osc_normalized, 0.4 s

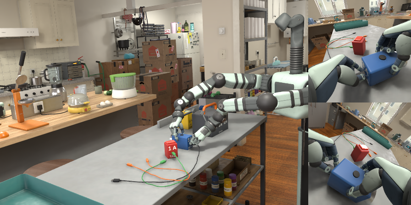R 677 -141 55, -13 29 -95, 85 52 5, 37, tips 9 0 104, 12 62 105, 5 38 53, -9 36 46. L 630 -91 35, 36 -54 -76, -78 -62 7, 0, tips 11 -31 103, 13 -50 105, 6 -38 53, -8 -36 47. Base. Camera 1226 1292 573, -27 -94 -20, -95 29 -7

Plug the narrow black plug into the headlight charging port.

[0.008, -0.009, 0.014, 0.000, 0.000, 0.000, 0.46, -0.010, -0.073, 0.029, -0.012, 0.056, 0.041, 0.000, 0.000, 0.000, 0.000, 0.000, 0.000, -0.005, 0.033, 0.000, 0.003, -0.006, -0.002, 1.00, -0.008, 0.052, 0.049, -0.016, -0.050, 0.056, 0.000, 0.000, 0.000, 0.000, 0.000, 0.000, 0.000, 0.000, 0.000]
